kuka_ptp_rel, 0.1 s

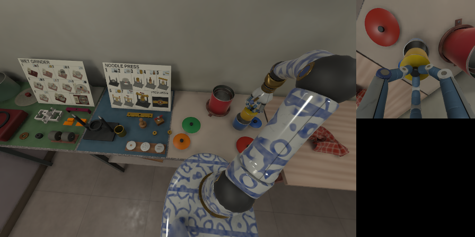R joints 36 35 13 95 -10 52 -29, 501 -217 173, -1 0 -100, 98 18 -1, 15, tips 0 -16 145, 12 7 144, -13 9 146. Torso joints 587. Base. Head 5 58. Camera 9 157 795, 53 5 -85, 9 -100 0

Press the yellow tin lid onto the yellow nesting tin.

PTP_REL {A1 -0.17, A2 -0.20, A3 0.00, A4 0.74, A5 -0.02, A6 -0.53, A7 0.28}
GRIP(12.5)
